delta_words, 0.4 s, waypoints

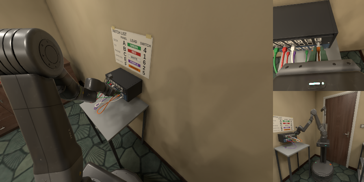R -137 518 566, 51 70 51, 71 0 -71, 12. Base. Head -67 42. Camera 718, 0 67 74, 100 0 0

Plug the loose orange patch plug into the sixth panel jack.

R right 2 up 2 away 2 tipaway 0 close 6 B500500499
